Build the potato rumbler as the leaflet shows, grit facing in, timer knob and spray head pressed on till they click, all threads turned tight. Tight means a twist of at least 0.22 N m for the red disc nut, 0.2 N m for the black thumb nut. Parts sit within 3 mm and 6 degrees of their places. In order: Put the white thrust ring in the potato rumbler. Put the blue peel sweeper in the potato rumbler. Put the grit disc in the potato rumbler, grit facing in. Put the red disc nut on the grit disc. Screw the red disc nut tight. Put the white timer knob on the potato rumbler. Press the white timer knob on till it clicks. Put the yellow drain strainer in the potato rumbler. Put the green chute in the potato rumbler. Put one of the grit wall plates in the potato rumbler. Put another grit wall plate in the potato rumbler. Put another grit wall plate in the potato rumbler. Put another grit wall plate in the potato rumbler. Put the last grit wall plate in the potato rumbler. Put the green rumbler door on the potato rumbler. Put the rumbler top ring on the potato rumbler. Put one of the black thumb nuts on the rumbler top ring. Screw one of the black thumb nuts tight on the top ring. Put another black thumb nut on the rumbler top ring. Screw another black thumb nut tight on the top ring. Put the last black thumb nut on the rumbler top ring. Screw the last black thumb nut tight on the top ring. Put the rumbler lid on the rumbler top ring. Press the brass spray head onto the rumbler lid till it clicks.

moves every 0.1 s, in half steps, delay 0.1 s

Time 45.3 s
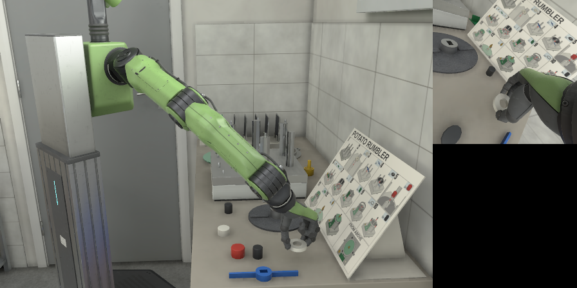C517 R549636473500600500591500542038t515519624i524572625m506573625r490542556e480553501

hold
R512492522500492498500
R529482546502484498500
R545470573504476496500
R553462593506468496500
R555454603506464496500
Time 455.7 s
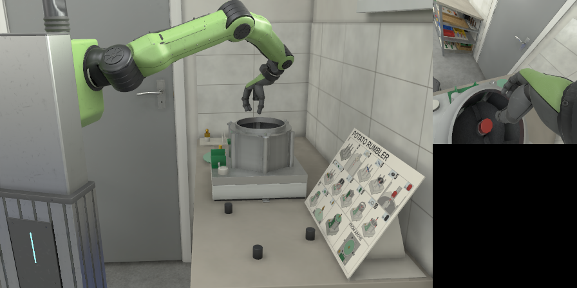C517 R537577600495600498442499581042t515518624i524575625m506575625r490540566e514499531

B500500429
B500500431
B500500436
B500500445
B500500460
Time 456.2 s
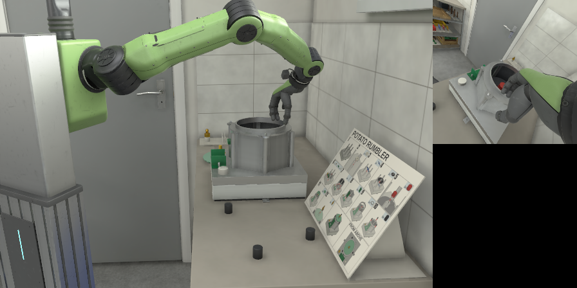C517 R552577564494600499462499592042t515518624i524575625m506575625r490540566e515499505

B499500476
R498498504
R496498506
hold
hold
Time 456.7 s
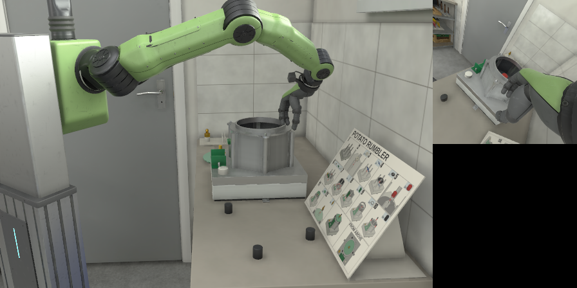C517 R556577551494600500469498595042t515518624i524575625m506575625r490540566e514499495

hold
R500500498
hold
hold
hold
R500508500e500508500
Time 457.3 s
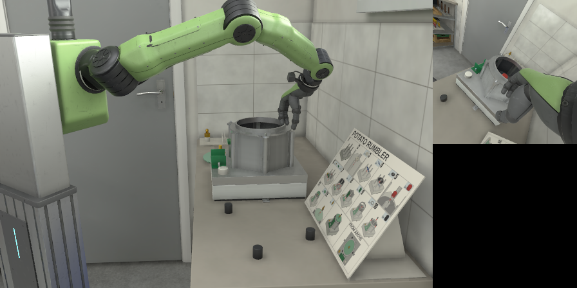C517 R556577551494600500469499595042t515518624i524575625m506575625r490540566e514499495

R500522500e500524500
R500540500e500538500
R500548502e500544500
R500546502e500546500
R500534500e500538500
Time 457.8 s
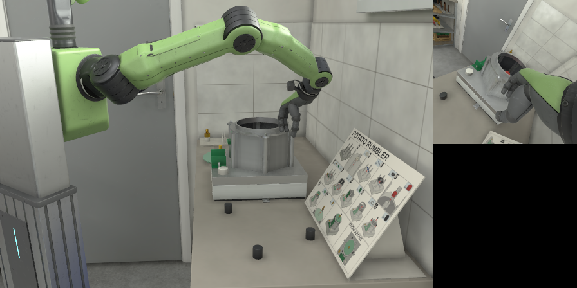C517 R556585551494600500469499595042t515518624i524575625m506575625r490540566e514508495

R500514500e500520500
hold
hold
hold
hold
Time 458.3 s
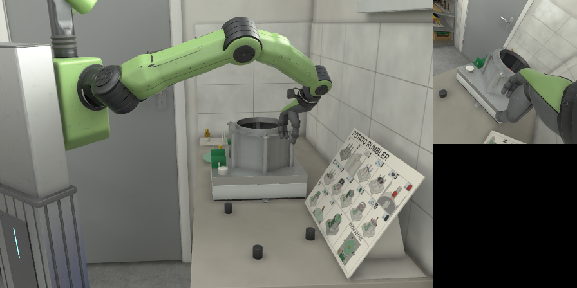C517 R556588551494600500469499595042t515518624i524575625m506575625r490540566e514511495

R506518484500504502500
R512534468500508504500
R517554446500512506500
R521566430500516506500
R521572420500516504500
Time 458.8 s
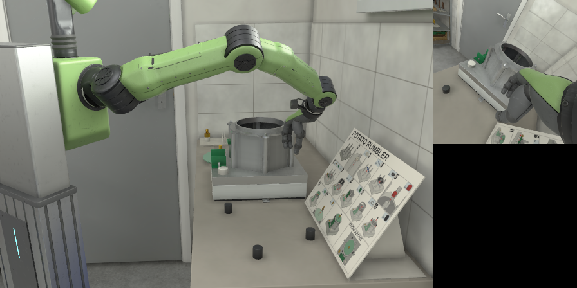C517 R559598541491600500477497597042t515518624i524575625m506575625r490540566e515518489

R519570420500516502500
R515568420500516500500
R511568418498516498500
R511568416498514496500
R509568416498512492500
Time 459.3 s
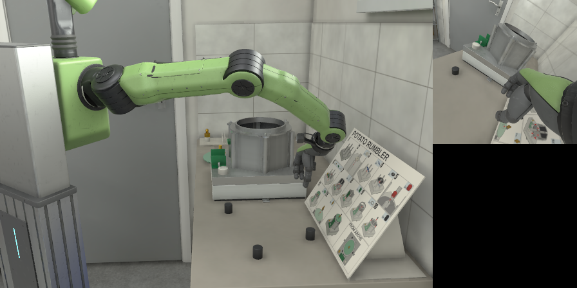C517 R563617519491600502491497600042t515518624i524575625m506575625r490540566e515531478

R505568416498512490500
R503564420498510488500
R501552434498508490500
R499538450496506492500
R500520474
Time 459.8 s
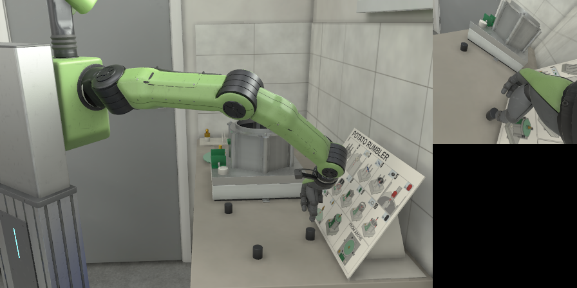C517 R564631501499600501499499600042t515518624i524575625m506575625r490540566e512539469

hold
R500500502500500500500
hold
R500500500
R500510500e500512500
R500526500e500528500
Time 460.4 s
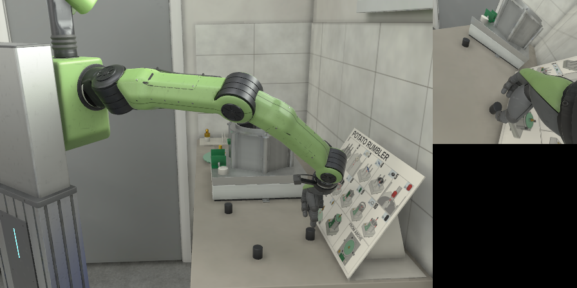C517 R564632499500600500500500600042t515518624i524575625m506575625r490540566e511541467

R500540500e500540500
R502544500e500544500
R502536500e500538500
R500520502e500522500
hold
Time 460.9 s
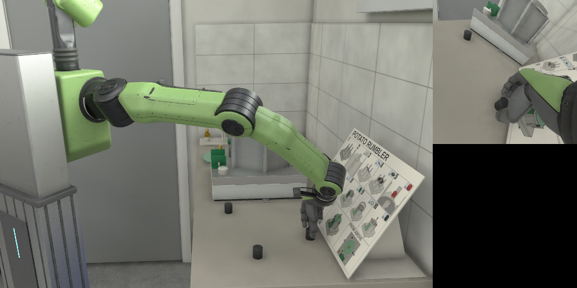C517 R564642499500600500500500600042t515518624i524575625m506575625r490540566e511549467

hold
hold
hold
Rt500505500i500495500m500495500
hold
Rt500505500i500495500m500495500
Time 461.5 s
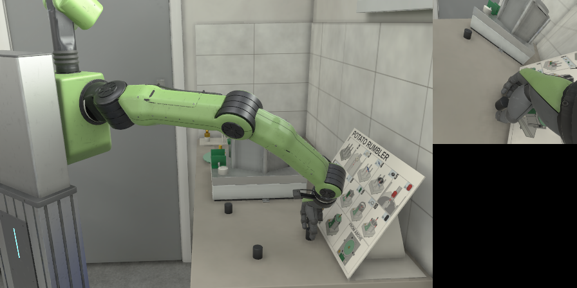C517 R564642499500600500500500600038t515520624i524573625m506573625r490540566e511550467

Rt500504500i500495500m500495500
Rt500504500i500495500m500495500
Rt500504500i500495500m500495500
Rt500504500i500495500m500495500
Rt500504500i500495500m500495500
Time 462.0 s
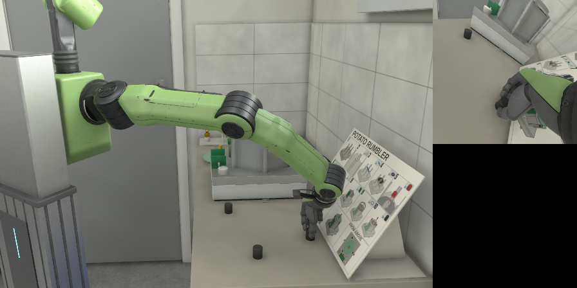C517 R564642499500600500500500600024t515526624i524565625m506565625r490540566e511550467

Rt500499500i500495500m500500499
Ri500495500
Rt500504499i500499499m500497499
Rt501514496i499496498m500493498r500500498
Rt502520495i499495498m500491498r500500497
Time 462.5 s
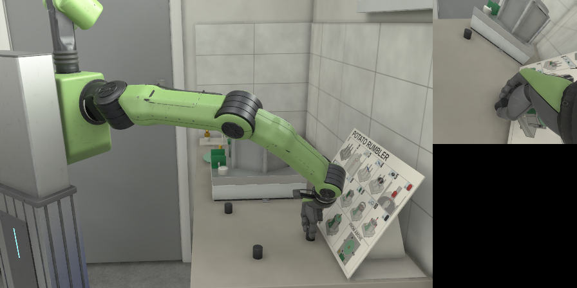C517 R564642499500600500500500600021t515526625i524561625m506563625r490540566e511550467

Rt501517496
Rt501517496i499493498m499491497r500500497
Ri498492497m499490496r500500497
R500500500t501517495
Rm500490496r500500497
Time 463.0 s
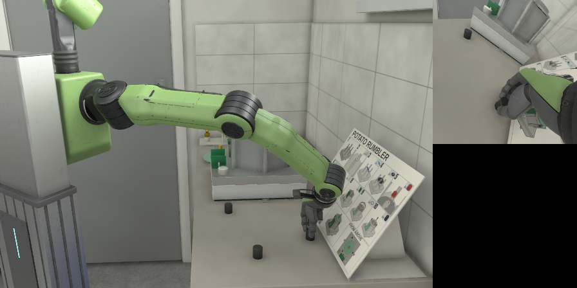C517 R564642499500600500500500600019t515528624i524561625m506563625r490540561e511550467

Rt501518495
Ri499492498r500501497
Rt501519494m500489496
Rr500501498
R500500502t501520494i499491497m500489495r500501498
